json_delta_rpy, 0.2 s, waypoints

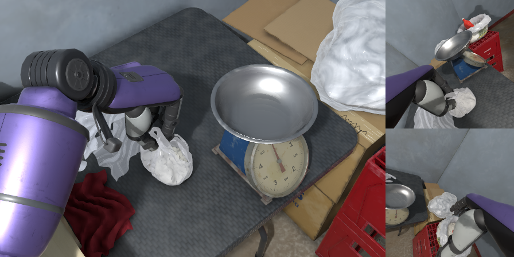R 751 76 454, 0 0 -100, 100 0 0, 168, tips 26 -18 216, 37 182 218, 7 183 219, -22 184 213, -49 181 180. L 814 639 131, 0 0 -100, -77 64 0, 0, tips 25 -68 216, 37 -90 220, 8 -87 219, -21 -87 212, -49 -152 192. Camera 274 475 918, 59 9 -80, 12 -99 -2

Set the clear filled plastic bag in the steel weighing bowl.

{"right": {"position": {"x": -0.2, "y": 0.2, "z": -0.3}, "rotation": {"roll": 0.0, "pitch": -0.1, "yaw": 0.0}}, "left": {"position": {"x": 7.1, "y": -5.1, "z": -8.6}, "rotation": {"roll": 0.3, "pitch": 0.1, "yaw": 0.1}, "grip": 0.05, "thumb": {"thumb_x": 1.0, "thumb_y": 9.4, "thumb_z": 0.7}, "index": {"index_x": -1.0, "index_y": -14.6, "index_z": -1.1}, "middle": {"middle_x": -0.1, "middle_y": -13.9, "middle_z": -1.1}, "ring": {"ring_x": -1.1, "ring_y": -17.8, "ring_z": 0.8}, "little": {"little_x": 1.5, "little_y": 37.9, "little_z": -0.4}}}
